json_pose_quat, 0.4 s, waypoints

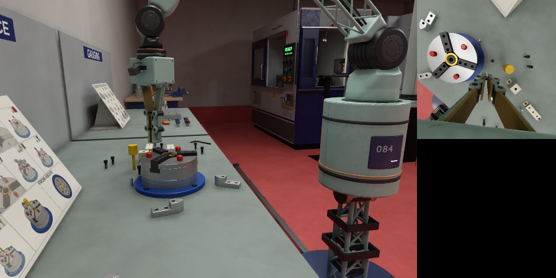R 77 -792 121, 0 -1 -100, -76 -64 1, 6. Camera 977 -755 307, -96 15 -22, 15 99 -1
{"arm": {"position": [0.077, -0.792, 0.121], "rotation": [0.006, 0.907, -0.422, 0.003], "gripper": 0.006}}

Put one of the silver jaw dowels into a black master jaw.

{"arm": {"position": [0.156, -0.769, 0.149], "rotation": [0.000, 0.910, -0.416, -0.001], "gripper": 0.000}}
